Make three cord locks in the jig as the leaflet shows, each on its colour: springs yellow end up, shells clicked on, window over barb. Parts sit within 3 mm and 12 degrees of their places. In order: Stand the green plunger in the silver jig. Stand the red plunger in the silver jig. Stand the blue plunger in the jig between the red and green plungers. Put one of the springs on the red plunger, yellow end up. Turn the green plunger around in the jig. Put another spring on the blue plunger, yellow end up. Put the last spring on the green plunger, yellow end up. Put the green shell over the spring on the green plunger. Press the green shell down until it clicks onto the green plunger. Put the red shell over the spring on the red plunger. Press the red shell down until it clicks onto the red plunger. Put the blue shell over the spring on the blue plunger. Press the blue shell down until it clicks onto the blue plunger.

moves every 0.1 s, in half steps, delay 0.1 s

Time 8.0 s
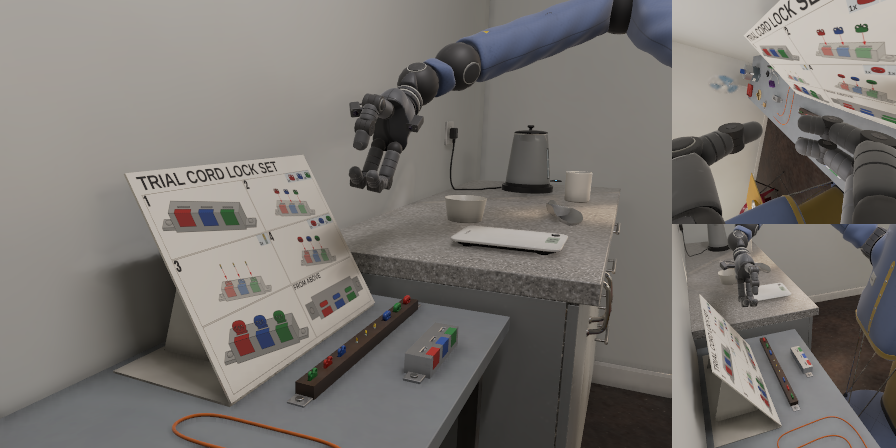C510 R506517470459552425512585552037t500464662i515523660m485523660e647438565

R506514474502524464500t500506499i500495500m500495500
R507512472504526465500t500505500i500497500m500497500
R507514472506526466500t500505500
R507514472506528466500t500512500
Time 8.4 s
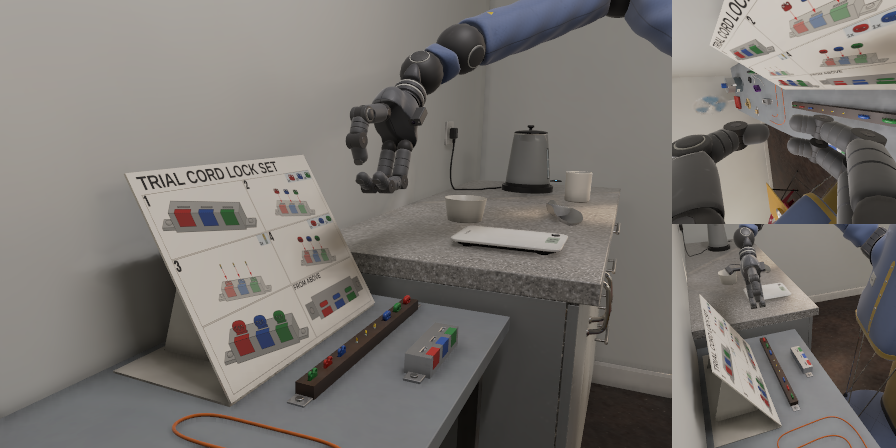C510 R508521465461564434543577548021t500472659i515515660m485515660e643430560

R507516472507530469500t500507500
R507516472507532472500t500507500e474462466
R508518470507534472500t500500499e470458461
R507518469508534475500t500502498i500498499m500498499e467458457
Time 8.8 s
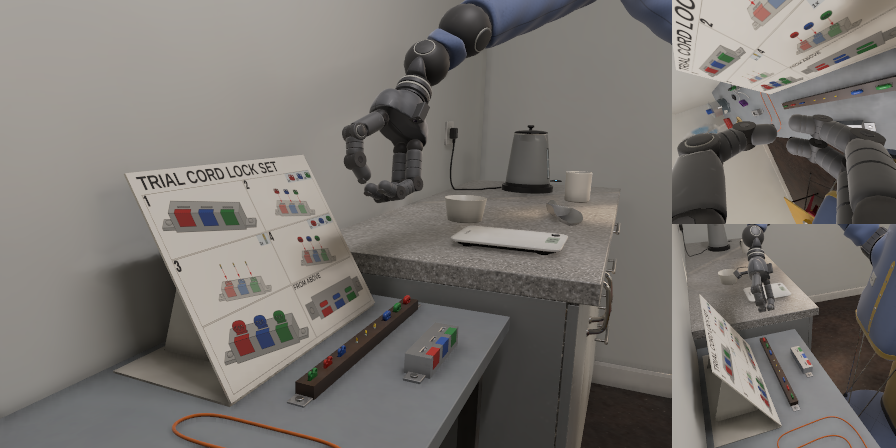C510 R509525460462575445569562537011t500481659i515514660m485514660e637422553

R507520469509534477500t500503500i500501500m500501500e465462456
R508520470508536479500t500502499i500499499m500499499e465462454
R509522468509538480500t500504499i500498499m500498499e461462452
R509522466510540483500t500501500i500501500m500501500e457464447
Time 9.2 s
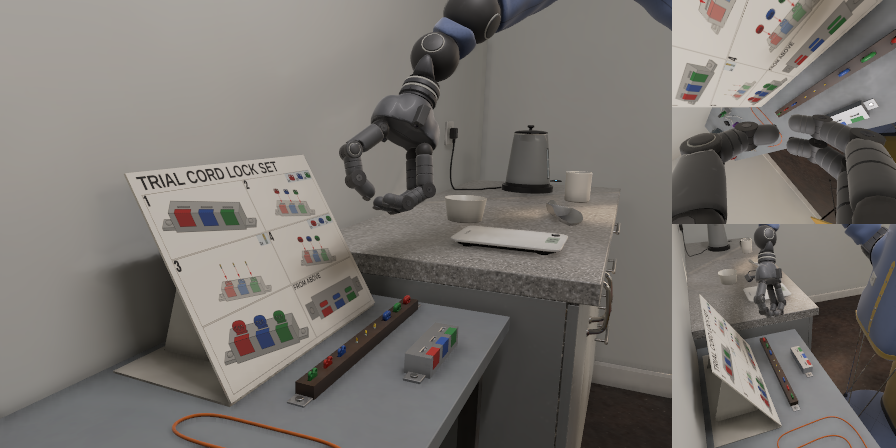C510 R511530455463584459586547519009t500483658i515514659m485514659e630413544

R509524466510540487500i500501501m500501501e456464441
R508526467511542490500
R510528464511542493500t500500501
R510528464509542496500
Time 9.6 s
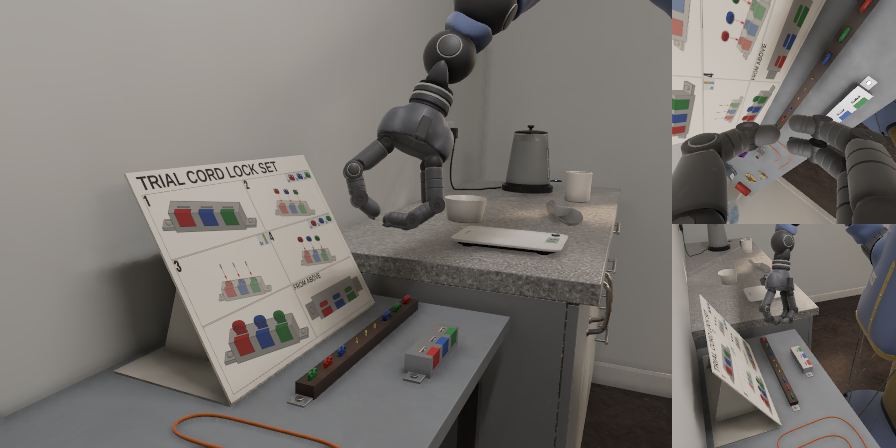C510 R513536448461589477592538494008t500484658i515514660m485514660e620405531

R509530466508542498500e445470421
R510532464508542502500e442470410
R511534462508542507500e436474404
R512534463508542510500
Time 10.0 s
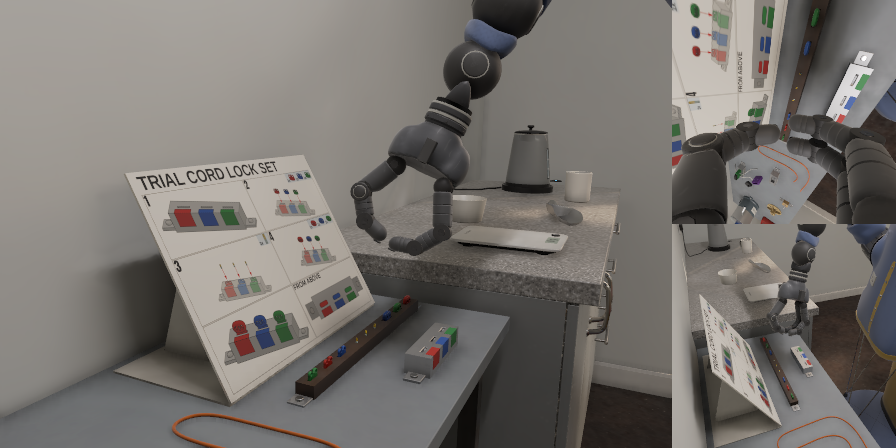C510 R515544442457590495586539468008t500484659i515514660m485514660e608398513

R511536465506540513500
R510536464505536515500
R509532468503530515500
R508526475501524514500e454500408
